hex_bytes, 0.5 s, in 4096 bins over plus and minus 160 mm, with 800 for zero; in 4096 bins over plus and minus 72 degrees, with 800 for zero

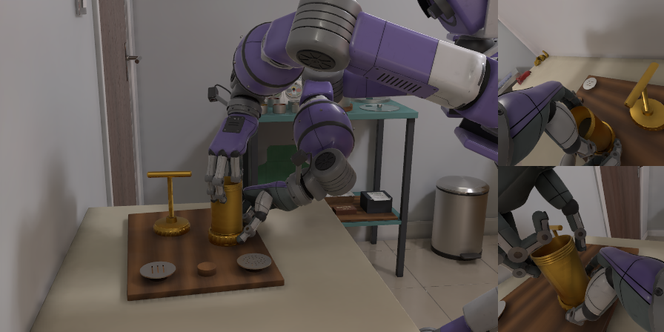R -36 410 1004, -64 63 -44, -56 1 83, 44, tips 15 7 125, 15 86 125, 6 45 63, -10 43 56. L -45 327 998, 0 100 0, 34 0 94, 56, tips 15 -9 125, 24 -80 126, 6 -80 126, -10 -40 66. Camera 438, 0 27 96, 100 0 0

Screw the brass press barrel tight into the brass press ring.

8008017FF800800800B3480080080080080080080080080080080080080C81380C7F77FEE7C9E982166C7B27F28AB7E47FC8CF7C98008007CA
